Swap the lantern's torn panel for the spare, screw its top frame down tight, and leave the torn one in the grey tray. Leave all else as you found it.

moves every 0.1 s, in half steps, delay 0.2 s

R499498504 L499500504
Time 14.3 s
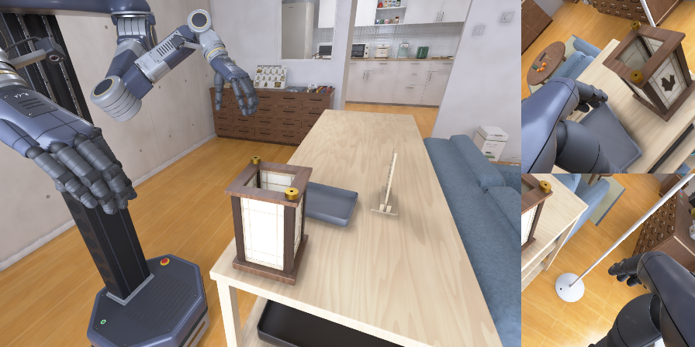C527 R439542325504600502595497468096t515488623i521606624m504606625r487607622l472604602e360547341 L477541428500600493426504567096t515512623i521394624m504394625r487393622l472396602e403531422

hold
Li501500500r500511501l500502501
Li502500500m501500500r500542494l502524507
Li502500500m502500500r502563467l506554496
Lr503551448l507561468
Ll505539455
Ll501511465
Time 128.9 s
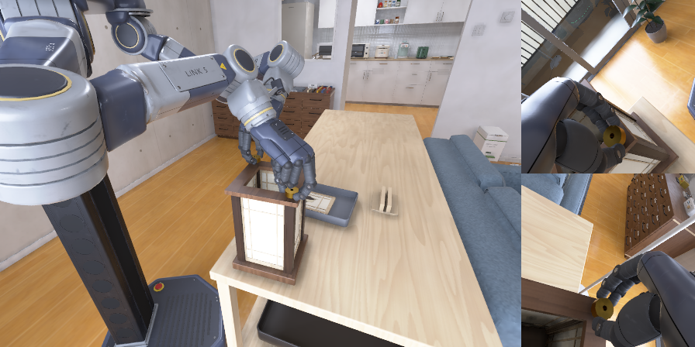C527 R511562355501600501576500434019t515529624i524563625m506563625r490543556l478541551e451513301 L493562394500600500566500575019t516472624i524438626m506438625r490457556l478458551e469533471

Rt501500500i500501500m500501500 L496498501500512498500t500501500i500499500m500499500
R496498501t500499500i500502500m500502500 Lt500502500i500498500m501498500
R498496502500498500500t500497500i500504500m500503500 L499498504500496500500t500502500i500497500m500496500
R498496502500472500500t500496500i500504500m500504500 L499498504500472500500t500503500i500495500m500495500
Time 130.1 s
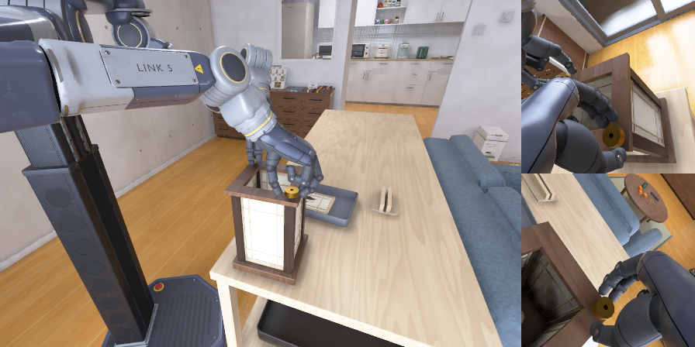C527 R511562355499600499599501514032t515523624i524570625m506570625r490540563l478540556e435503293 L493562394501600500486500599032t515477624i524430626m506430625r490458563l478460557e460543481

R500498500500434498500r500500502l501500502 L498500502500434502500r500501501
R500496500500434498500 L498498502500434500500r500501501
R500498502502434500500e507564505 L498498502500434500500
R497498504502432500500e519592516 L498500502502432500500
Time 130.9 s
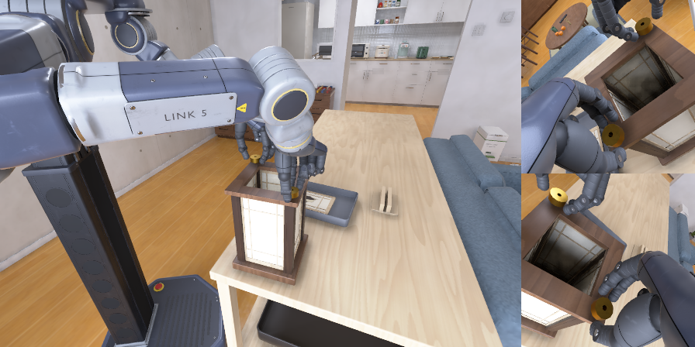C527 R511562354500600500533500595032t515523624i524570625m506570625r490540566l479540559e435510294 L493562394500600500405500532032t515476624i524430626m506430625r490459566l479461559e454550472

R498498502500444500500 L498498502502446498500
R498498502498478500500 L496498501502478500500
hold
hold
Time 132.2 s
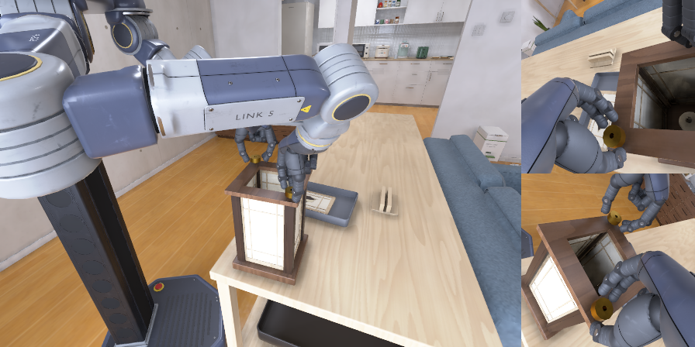C527 R511562354500600500480500598032t515523624i524570625m506570625r490540566l479540559e450511300 L494562395500600500402500480031t515476624i524430626m506430625r490459566l479461559e456547458

R498498502500502500500t500505500i500496500m500495500 Lt500495500i500506500m500505500
Rt500505500i500495500m500495500 Lt500500499i500506500m500505500
Rt500505500m500495500 Lt500501500i500506500m500505500
R498500502500502500500t500499500i500498500m500500499 L498500502498502500500i500501500m500505500
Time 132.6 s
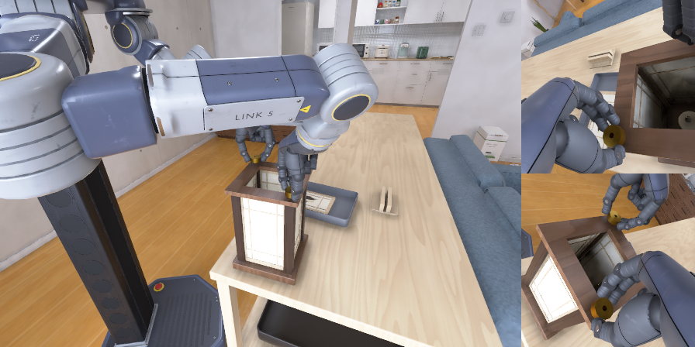C527 R511562354500600500481500598023t515528625i524566625m506565625r490540566l479540559e450511300 L494562395500600500402500481022t515473625i524436626m506435625r490459566l479461559e456547458

Rt500504498m500498498 Lt500498500i499503499m500501500
R496498501498506500500t501509497i499497499m500496498r500500498l500500498 L496500501500508500500t501493499i499504499m500501499r500500499l500500499
R496498501498532500500r500500497 L496500501500534500500t501489497i499507498m500503498r500500497l500500498
R498498502500564498500l501500497e445506476 L496500501500562500500l501500497e498508555
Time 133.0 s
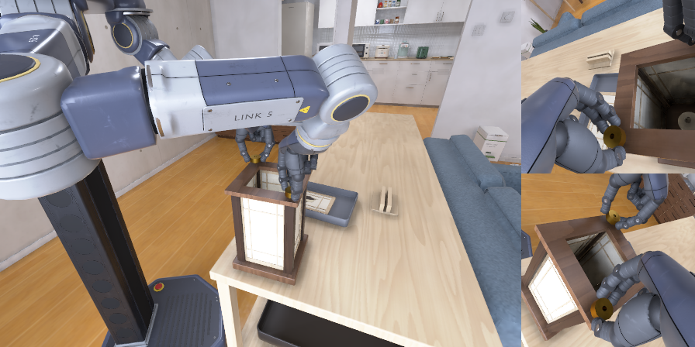C527 R511562355500600500483500598021t515529624i524565626m506564625r490540566l479540559e449511300 L494562395500600499402500483021t515474625i524438626m507438626r490459566l479461559e456548459

R498498502500590498500r500500497 L496498501500588500500r500500497
R498498502500602500500i499496499r500500497l501501498e422492471 L496498501500602500500r500500497l501499497
R498498502500596500500t501509498l500500498 L498498502498596498500t501490498i498508498m499504499r500500497
R498498502500586500500t501510497i499495498m500495498r500500497l500500498 L497498504498586500500m499505498r500500497l500500498
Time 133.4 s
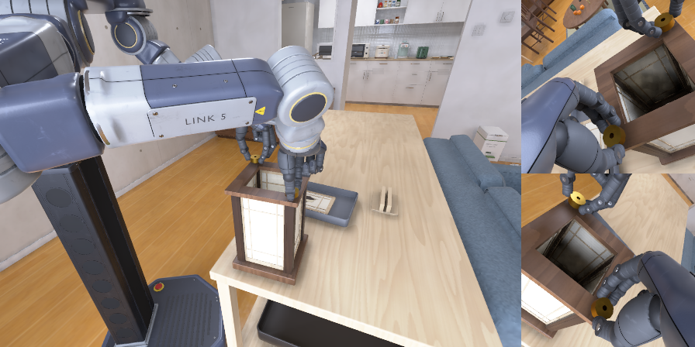C527 R511562354500600500534500594020t515530624i524565625m506564625r490540562l479540556e439512296 L494563395500600500406499534019t515472624i524438626m507438625r490460563l479461557e455549469

R498500502500580500500t501511497l500500498e475484491 L497498504498580500500r500500497l500500498
R496500501500578500500r500501497l500501498 L497498504500578500500t500491498i499509497l500500498
R496498501500576500500l500501498 L497498504500576500500r500499497l500499498
R498498502500580500500t502510498i499494499r500501498l500501498 L499498504500578500500
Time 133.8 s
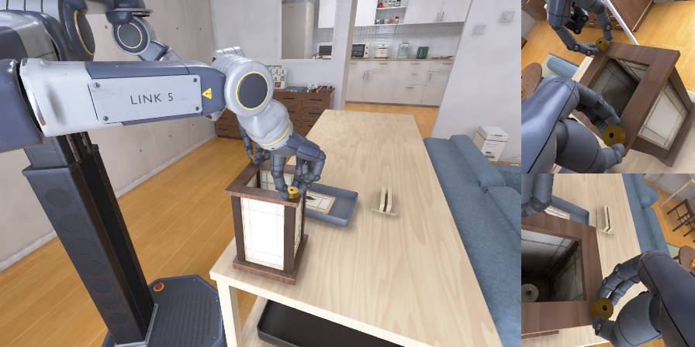C527 R511562354499600500584501555019t515530624i524565625m506564625r490540559l479540554e429507292 L494563394500600500445500584019t516472624i524437626m506438625r490460559l479460553e454549480

R498498502500586500500 L499498504500586500500
R500498502498592498500 L499498504500592500500t500490497r499499499l500499499
R500498502498600500500r500501499l500501499 L499500504500598500500
R500498502500606500500e602542555 L499500504500604500500e552436451
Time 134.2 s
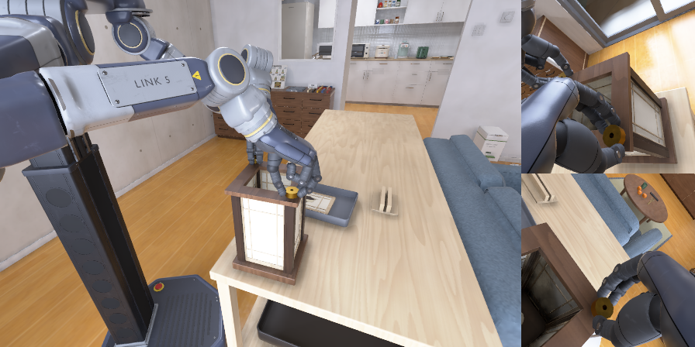C527 R511562354500600501600500497019t515531624i524565625m506564625r490541557l478541551e432512294 L494563394501600500504500600019t515472624i525438626m506439625r490459557l479460552e460543481

R500498502500600500500 L499498504500598500500
R498498502498584502500t501508498i499496499m500496499r500501500 L499498504500582500500t500492498i498507498m500503499r500499499
R498498502498550502500t501504499i500499500m500499500 L499498504500550500500t500497499i499503499m500501499
R498498502498516502500t501500500i500501500m500501500r500499500 L499498504502516500500t500501500i500499500m500499500r500501500
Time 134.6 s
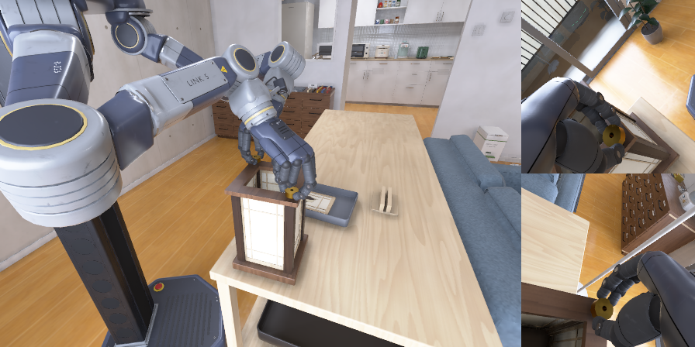C527 R511562355501600501572500431019t515530624i524564625m506563625r490542556l478542551e450521304 L493563394501600499569500572018t515472624i525438626m506439625r490458556l478459551e469531472

R498498502498474502500t501498500i500502500m500502500r500499500e484484479 L499498504502474500500t500502500i500499500m500498500r500501500
R498500502500438500500t501497500i500504500m500504500 L499498504502438500500t500504500i500498500m500497500
R498498502500412500500t500496500i500505500m500505500e419466440 L497498504502412500500t500505500i500497500m500496500
R496498501500396500500i500503500m500503500 L498498502500398500500t500503500i500493499m500494500r500501504l501502502
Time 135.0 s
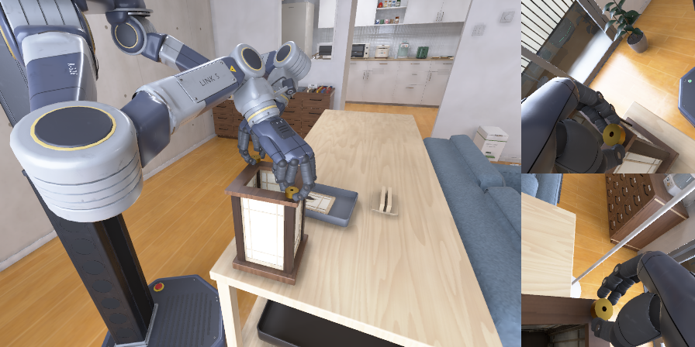C527 R511562355500600500572500431023t515527625i524566625m507565625r490541556l478542551e454523307 L494563395500600500569500572022t515473624i525435626m506436625r490459556l478459551e471529469

R496498501500396500500m500502500r500499502l500499501e407456450 L496498501498398500500i499495499r500501503l500502505
R496498501500402500500l500500503e430438461 L496498501498404500500r500501507l500501504
R498498502502410500500r500499506l500499503e454432473 L498498502500412502500i499500500l500500503
R500498500502420498500l501498506 L498500502500420502500i500501500r500501503
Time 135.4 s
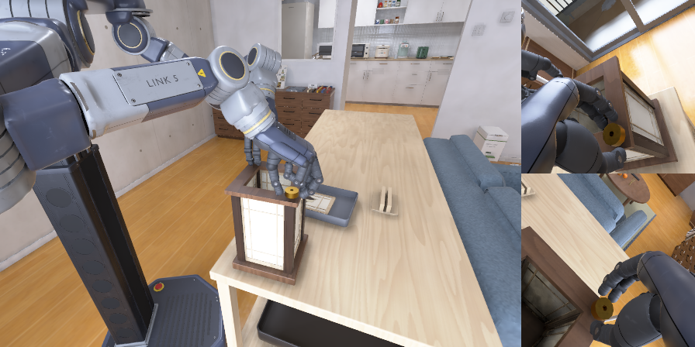C527 R511562355499600499600501497030t515524625i524570625m507569625r491541557l478542551e436515295 L494563395501600500503500600032t515477624i524429625m506430625r490460559l478461554e462540481

R500498500502426498500l501498504 L498500502500426500500r500500502l500500502
R500498500502428498500r500500502l500500503 L498500502500428500500r500500502e488516486
R500496502502428498500r500500502l500500502 L498500502500428500500l500500502
R499496504500426498500e524542513 L498498502500426500500r500500502
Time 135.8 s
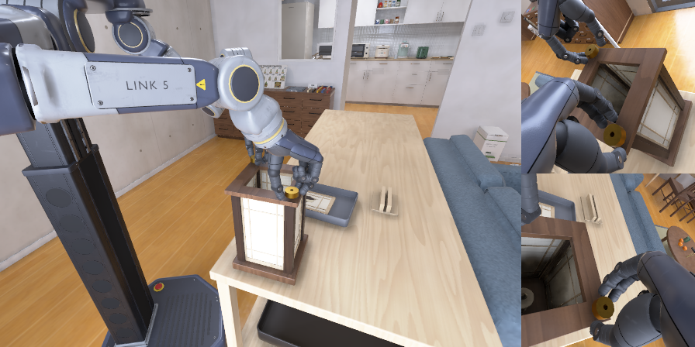C527 R511563354499600499584501554031t515524625i524570625m507570625r491540562l479540557e429503291 L494562395500600499446500584032t515477624i524430625m506429625r490460564l478461557e456547482

R500498502500418500500r500500502e540568524 L498500502502420500500l501500501
R498500502500404500500r500500502 L498500502502404500500l501500501
R497500504500398500500l500499501 L500500500500398500500
R498498502500406500500 L498498500500408500500
